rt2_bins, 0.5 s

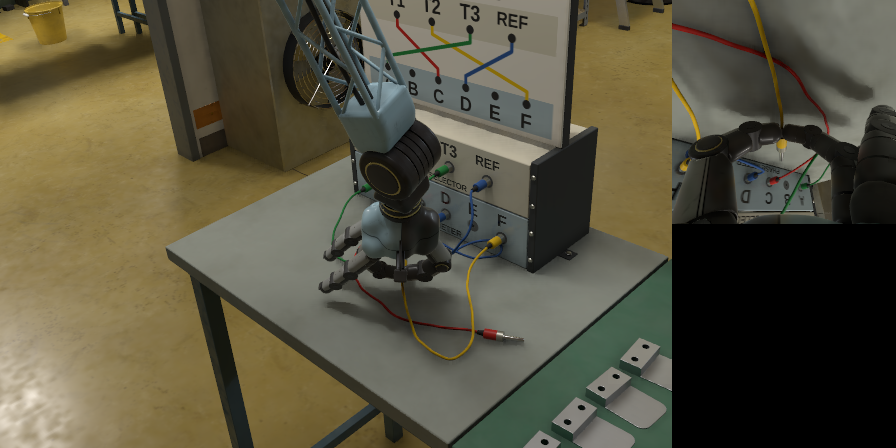R 758 -181 32, 18 32 -93, -76 65 7, 0, tips 0 -15 157, 30 115 165, 0 8 160, -30 115 165. Camera 190 -979 735, 43 74 -52, 83 -55 -10

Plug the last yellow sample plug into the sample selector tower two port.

0 133 140 223 123 128 103 255 128 130 127 128 122 132 128 125 126 128 118 134
